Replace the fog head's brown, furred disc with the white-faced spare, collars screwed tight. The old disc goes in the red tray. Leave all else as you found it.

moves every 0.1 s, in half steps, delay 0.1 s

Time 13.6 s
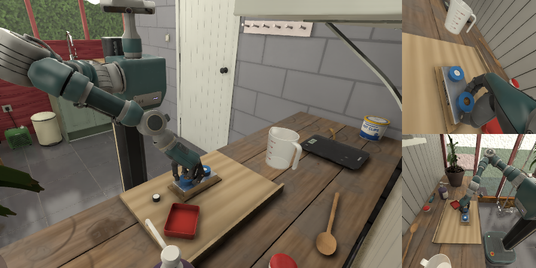C527 R497615392500600501600500496042t515514624i524572626m506570625r490543556l478542551e404524376

R499500503500498500500t500494500i499509500m500512500r500500503l500499503
Rt500497500m501511500r500499504
Rt500499500m501507500r500496505
R502500504500504500500t500502500r500498505l501498503
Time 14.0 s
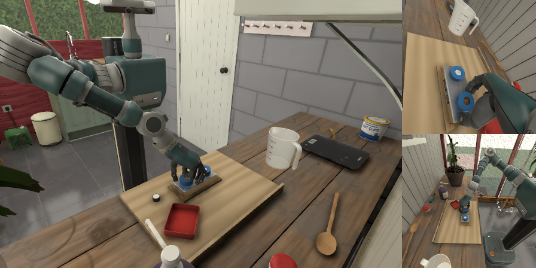C527 R496615392500600501600500499056t515510624i524580626m506581625r490542559l478541554e404522376

R500500506501526502500r500500504l501498503e486532488
R500500506498550501500r500501503l500500502e478564479
R499498503498562501500r500500502l500500502e486576478
R501496502497576499500r500500502e509574481
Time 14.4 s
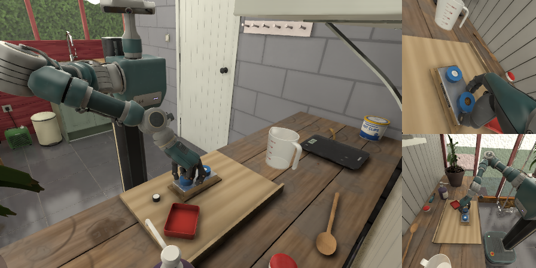C527 R496615392499600501595501469055t515512624i523581626m507582625r490541564l478540557e402533373

R499496503498596501500l500500502
R500496504498608501500r500500501l501500502
R502496504498612501500
R500498504496612502500e610502515
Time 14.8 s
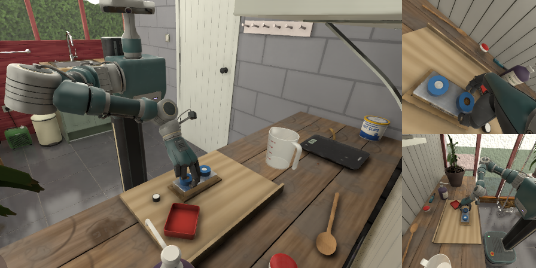C527 R496614392501600501556501417055t515512624i523581626m507582625r490541566l479539559e411539372

R499500503497612503500e609500524
R500500504499612503500e598494528
R500500504499612503500e591480536
R499498503497612503500e580464541
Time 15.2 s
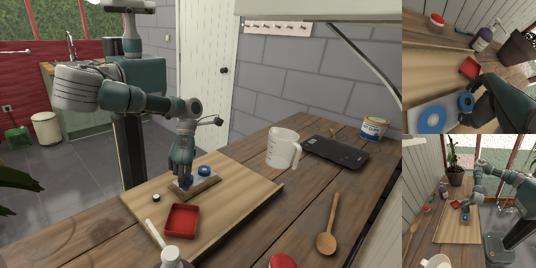C527 R496614392501600501477501403055t515512624i523581626m507582625r490541566l479539560e433539376

R499498503499612503500e565470538
R501496502498614501500e547494526
R501498502498612501500
R501500502500612500500e513526501
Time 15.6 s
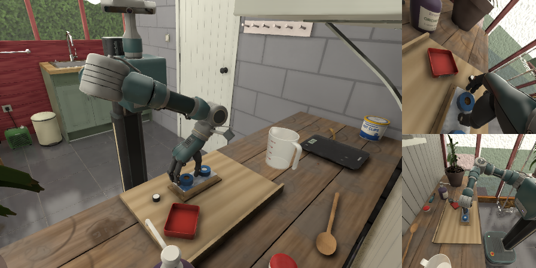C527 R496614392501600499412500452055t515512624i523581626m507582625r490541566l479539560e446535383

R501500502500612500500
R501498502500610500500
R499500503500610500500
R498500501498610501500
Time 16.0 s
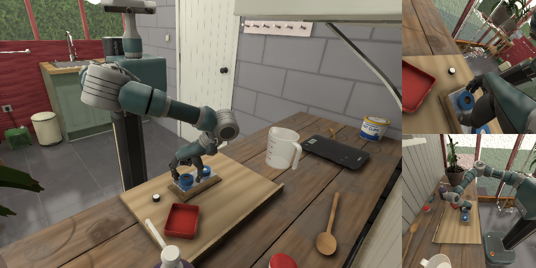C527 R496614392500600500405500532055t515512624i523581626m507582625r490541566l479539560e447540382

R498500501498612501500e448512474
R499498503498612501500
R499498503500610500500
R499498503499610498500e414492475
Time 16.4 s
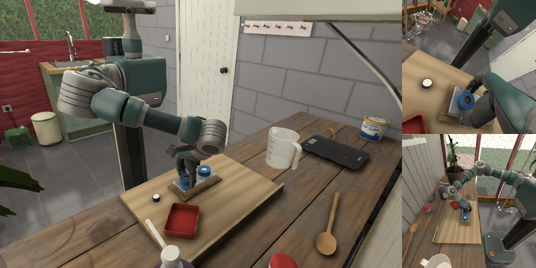C527 R496614392499600499460500592055t515512624i523581626m507582625r490541566l479539560e435543376

R499500503497612499500
R499500503498612501500
R498502505498612501500t500501500m500499500
R498502505497610499500t500505500i500495500m500495500
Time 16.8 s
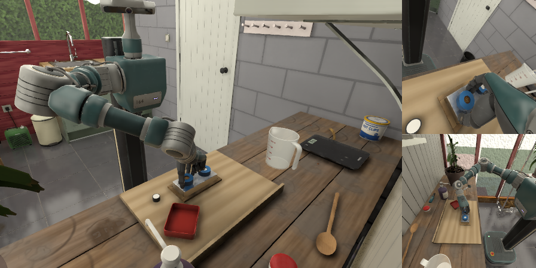C527 R496614392498600500541501591055t515512624i523581626m507582625r490541566l479539560e416540372

R500502504497606499500e443438513
R500500504499580498500t500505500i500495500m500495500
R500498504499538498500t500504500i500495500m500495500
Rt500504500i500495500m500495500
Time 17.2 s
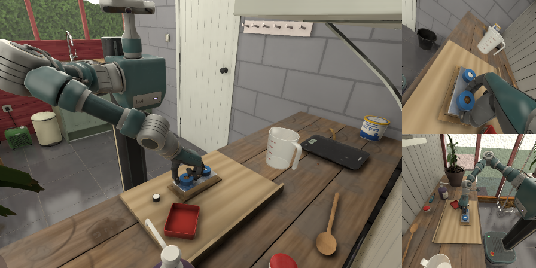C527 R496614392499600501588500547044t515517625i523576626m507576625r490541566l479539560e405529374

Rt500504500i500499500m500495500
R499500503500476500500t500504499i500497499m500498499
R499500503500432500500t501513497i499492498m499493497r500500498l500500498
R499500503500400500500t501523494i499487497m499489496r500500497
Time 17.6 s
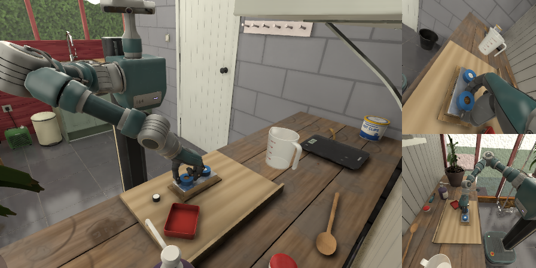C527 R496614392499600500582500557040t516519624i524575625m506574626r490541566l479539560e404529374

R501500502502390499500t501524494i499486497m500487496l501500497
R502498504502388499500t501524494i499485497m500486496r500500497
R502498504501388497500r500500497l501500497e600520511
R501498502499388498500
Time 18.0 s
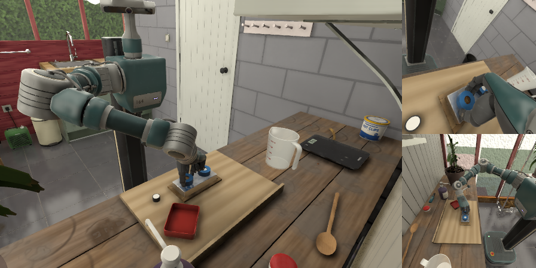C527 R496615392500600500516500599038t516521624i524574625m506573625r490540562l479539557e417542372

R501498502500388500500t500524494m500487496r500500497l500500498
R501498502500386500500l500500498
R501498502500386500500
R501498502498388501500r500501497l500501498
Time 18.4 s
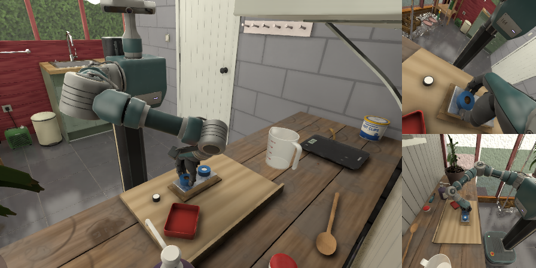C527 R496615392501600501437500578038t515520624i524573625m506573625r490540559l479539554e436544376

R501498502498388501500e551480529
R501498502498388501500
R501498502498388501500e530454526
R501498502499388498500r499501499l500501499
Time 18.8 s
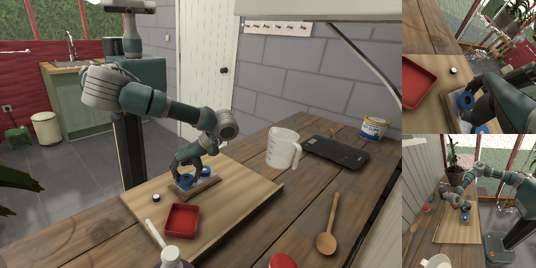C527 R496615392500600500400500507038t515520624i524573625m506573625r490541557l479540552e447541382

R501498502499386498500e498454512
R500498500500386500500
R501498502498386501500
R501498502499388498500
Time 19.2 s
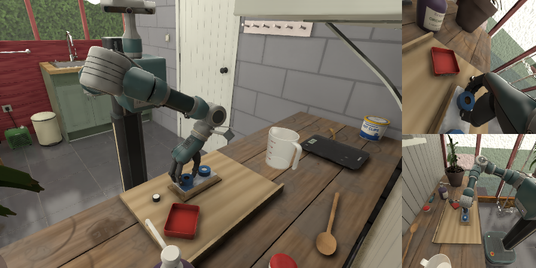C527 R496615392500600500428500431038t514520624i524573625m506574625r490542556l478541551e447531384

R501498502501388497500e441482477
R501498502502388499500t503525494i498487497r500501500l500501500
R501500502500388500500
R501500502500388500500
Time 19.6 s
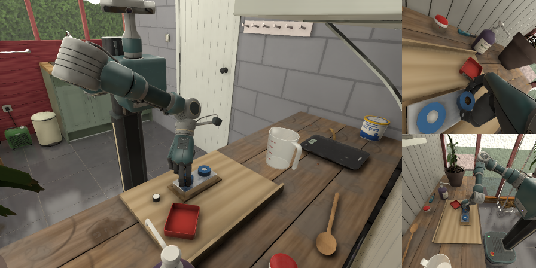C527 R496614392500600501503501400038t514520624i524572625m506573625r490542556l478542551e436527380

R499500503502388499500
R500500504502390499500e379534470
R500500504500388500500
R499500503501400497500t501513498i499494499m500494499
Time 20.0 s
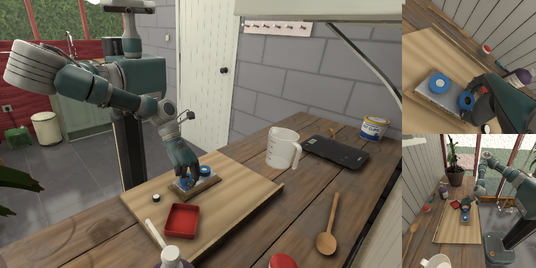C527 R496614392499600501576501434038t515520624i524573625m506573625r490543556l478542551e414528374

R499500503502420499500t499500500i500499500m500499500
R499502503502434499500t499499500i500501500m500501500e486464512
R499502503502442499500t499498500i500501500m500501500
R501500502500462500500t500498500i500502500m500502500
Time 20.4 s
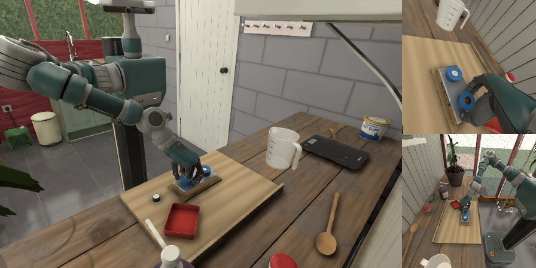C527 R496614392500600501599500488041t515518624i524575625m506575625r490543556l478542551e403526375

Rt500497500i500502500m500502500
Rt500494500i500507500m500507500r500499502l501498502
Rt500495500i500505500m500506500r500498506l500499503
Rt500497500l501498505
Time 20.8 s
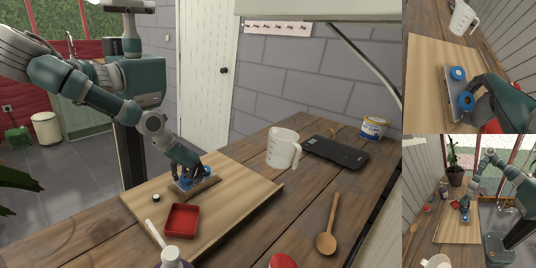C527 R496614392500600500600500499053t515513625i524580625m506581626r490541559l478541553e404522377

Ri500501500l500499503
Rr500500502
Rr500500502l500500502
R500500504r500500502
Rr500500502
Rr500500502l501500502
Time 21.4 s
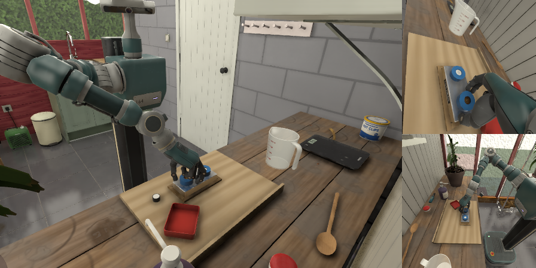C527 R496614392500600500600500499055t515512625i524581625m506582626r490541564l478540557e404522376

hold
R500500504500512500500
R500500504500538500500l500499501e478548483
R500498504500558500500e477576477
R501498502498570501500e497584477
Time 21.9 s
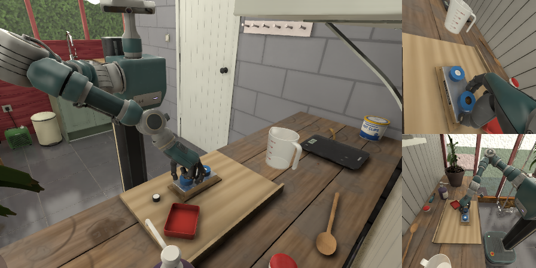C527 R496614393499600501599501487055t515512625i524581625m506582626r490541566l479539559e402526375

R501496502498586501500e528564484
R501496502498604501500
R503496503496612502500
R504498505496612502500
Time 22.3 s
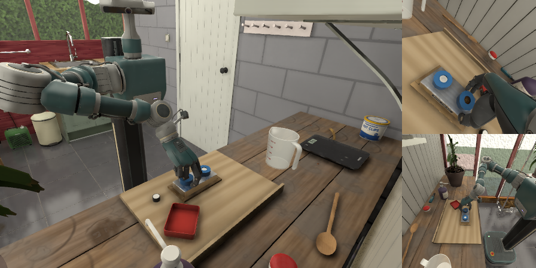C527 R495614392500600502572501431055t515512625i524581625m506582626r490541566l478539560e408539372

R502500504498612501500e610498519
R499500503498612501500
R499498503497612503500e595488532
R499500503500612504500e589460543
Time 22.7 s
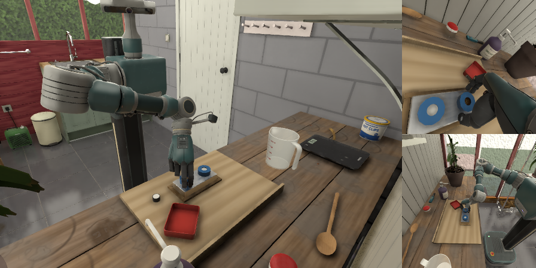C527 R496614392502600501497501400055t515512625i524581625m506582626r490541566l478539560e430540375

R501498502499612503500e574456543
R501496502498614501500
R501498502498612501500e529532507
R499500503501612502500
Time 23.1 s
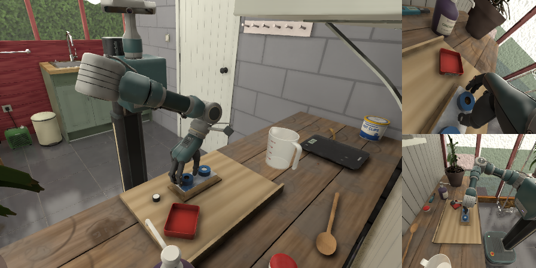C527 R496614392501600500424501435055t515512625i524581625m506582626r490541566l478539560e445535382

R499500503501612502500
R501498502498610501500
R501498502498610501500
R499500503498612501500
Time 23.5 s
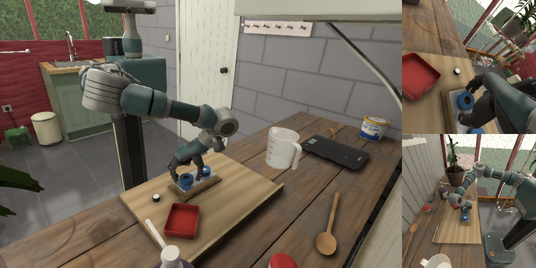C527 R496614392500600500401500512055t515512625i524581625m506582626r490541566l478539560e446543381

R498500501498612501500e456512477
R498500501500610500500
R498500501499610498500
R499500503497612499500
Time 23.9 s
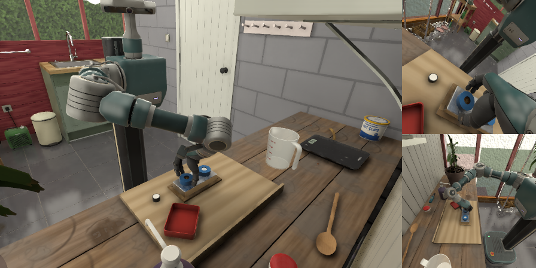C527 R496614392499600500442500581055t515512625i524581625m506582626r490541566l478539560e437546376

R499500503498612501500
R499500503498612501500e402486484
R497502503497612499500
R498500505497610499500t500503500i500497500m500496500
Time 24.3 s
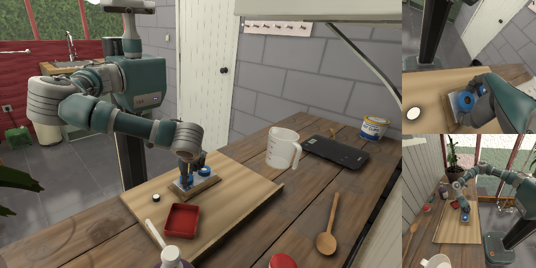C527 R496614392498600500521500598055t515512625i524581625m506582626r490541566l478539560e417545371

R500502504497604499500t500505500i500495500m500495500
R500502504497594499500i500495500m500495500
R500500504499562498500t500505500i500495500m500495500e479452511
R500498504501526497500t500504500i500495500m500495500
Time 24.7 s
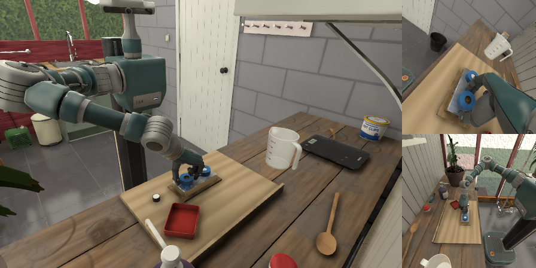C527 R496615392499600500583501555046t515516625i524577625m506577626r490541566l478539560e402536372

Rt500504500i500495500m500495500
R499500503500496500500t500499500i500495500m500498500
R499500503498466501500t501508499m500496499l501500499
R499500503498432501500t501518496i499492498m500492497r500500497l501500497
